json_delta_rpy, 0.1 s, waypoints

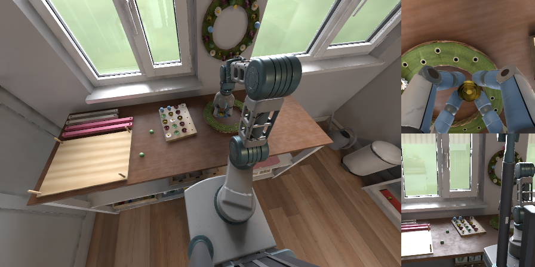R 518 -88 902, 0 0 -100, 85 52 0, 25, tips 0 -20 157, 22 0 157, 0 25 158, -23 0 157. Base. Camera 11 148 1490, 56 -12 -82, -21 -98 0

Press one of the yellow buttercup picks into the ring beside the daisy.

{"arm": {"position": {"x": -8.6, "y": -30.3, "z": -0.1}, "rotation": {"roll": 0.0, "pitch": 0.2, "yaw": -3.4}, "grip": 0.07, "thumb": {"thumb_x": 0.0, "thumb_y": 23.1, "thumb_z": -13.9}, "index": {"index_x": -32.2, "index_y": 0.0, "index_z": -20.9}, "middle": {"middle_x": 0.0, "middle_y": -35.7, "middle_z": -22.4}, "ring": {"ring_x": 33.3, "ring_y": 0.0, "ring_z": -20.6}}, "base": {"forward": 0.3, "left": 0.0, "turn_left": 0.0}}
